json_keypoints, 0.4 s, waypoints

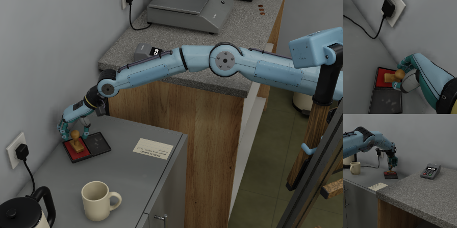R 663 733 71, 2 8 -100, 32 94 8, 44, tips 15 18 124, 21 77 126, 4 76 125, -12 75 122, -27 79 110. Camera -557 972 1103, 71 -35 -61, -44 -90 1
{"arm": {"points": [660.2, 723.5, 190.2, 652.9, 702.5, 68.0, 673.2, 762.9, 73.1], "thumb": [14.9, 17.5, 124.3], "index": [21.2, 76.6, 125.8], "middle": [4.5, 76.1, 125.3], "ring": [-12.4, 74.9, 121.8], "little": [-27.5, 78.6, 109.6]}}

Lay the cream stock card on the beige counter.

{"arm": {"points": [659.2, 722.3, 210.7, 651.9, 700.9, 88.5, 672.3, 761.9, 93.7], "thumb": [15.0, 17.0, 124.3], "index": [21.2, 75.8, 125.8], "middle": [4.5, 76.4, 125.2], "ring": [-12.3, 77.1, 121.8], "little": [-27.2, 79.2, 109.5]}}
